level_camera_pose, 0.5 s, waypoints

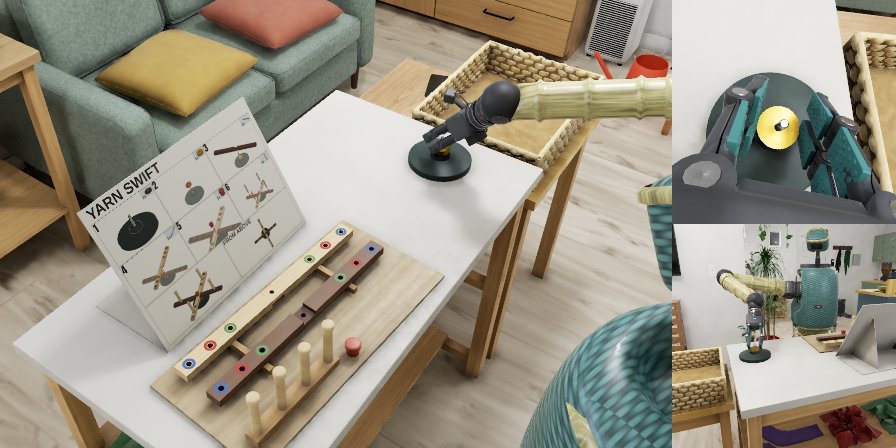R 248 985 1341, -40 76 51, 78 0 63, 41. Base. Camera 1051, 0 68 73, 100 -1 0
R562746585460576551578500563041 B500500500

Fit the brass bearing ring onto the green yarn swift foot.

R562747585459576551578500562058
